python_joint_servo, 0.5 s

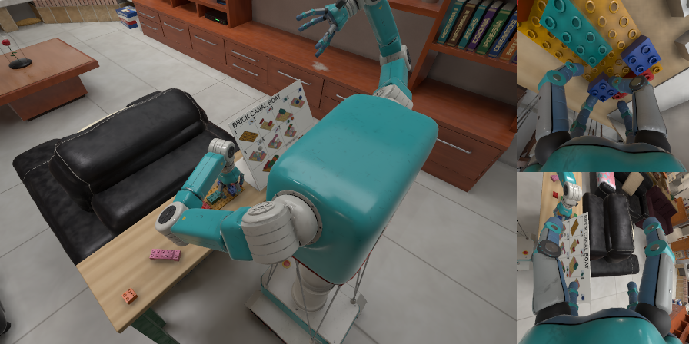R joints 37 80 24 118 -61 85 -89, 356 -307 504, 48 69 -54, 82 -58 0, 126, tips 0 -73 123, 72 0 123, 0 72 123, -72 0 123. L joints 54 25 -61 96 -118 94 70, 397 64 33, -6 -6 -100, 100 -6 -5, 25, tips 0 19 123, 43 0 125, 0 -19 123, -43 0 124. Torso joints 449. Base. Camera -119 489 858, 45 -50 -74, -76 -65 -2
right.servo_j([0.644, 1.393, 0.413, 2.063, -1.059, 1.477, -1.552])
right.gripper.move(0.126)
right.move_thumb(0.000, -0.073, 0.123)
right.move_index(0.072, 0.000, 0.123)
right.move_middle(0.000, 0.072, 0.123)
right.move_ring(-0.072, 0.000, 0.123)
left.servo_j([0.949, 0.429, -1.060, 1.674, -2.054, 1.639, 1.216])
left.gripper.move(0.025)
left.move_thumb(0.000, 0.019, 0.123)
left.move_index(0.043, 0.000, 0.125)
left.move_middle(0.000, -0.019, 0.123)
left.move_ring(-0.043, 0.000, 0.124)
torso.move(0.449)
base.move(0.000, 0.000, 0.000)

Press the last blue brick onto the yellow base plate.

right.servo_j([0.644, 1.393, 0.411, 2.063, -1.059, 1.477, -1.552])
left.servo_j([0.942, 0.425, -1.068, 1.662, -2.064, 1.626, 1.210])
left.gripper.move(0.010)
left.move_thumb(0.000, -0.005, 0.108)
left.move_middle(0.000, 0.014, 0.099)
